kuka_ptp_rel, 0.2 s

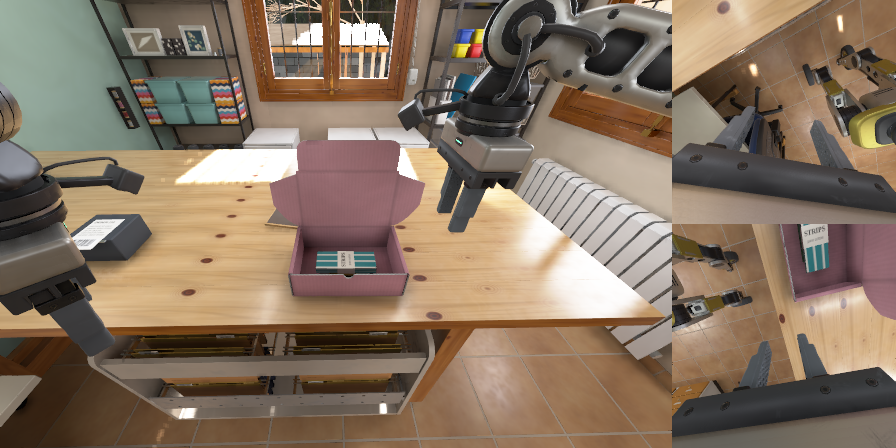R joints 107 44 -84 106 -73 103 -25, 403 -170 251, 0 0 -100, 100 0 0, 36. L joints 124 73 -101 135 -64 105 26, 262 274 214, -11 8 -99, -61 -79 0, 75. Torso joints 484. Base. Head 0 38. Camera 126 0 450, 79 0 -62, 0 -100 0

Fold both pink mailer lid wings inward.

R: PTP_REL {A1 -0.93, A2 -3.78, A3 0.23, A4 -11.87, A5 -2.15, A6 0.43, A7 -7.96}
L: PTP_REL {A1 -2.00, A2 -7.07, A3 1.99, A4 -6.95, A5 -1.04, A6 -2.11, A7 -8.27}
L: GRIP(51.9)
